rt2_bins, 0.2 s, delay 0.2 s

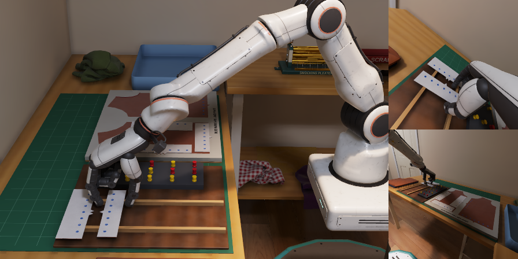R 738 218 38, 2 0 -100, 100 0 2, 32, tips 21 30 177, 21 103 178, 9 62 105, -14 57 94, -30 56 85. Base. Camera 547 1293 785, -1 -89 -46, -100 0 1

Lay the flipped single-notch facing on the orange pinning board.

0 128 128 125 128 128 128 196 128 128 128 128 128 128 128 128 128 128 128 128 128 128 128 128 128 128
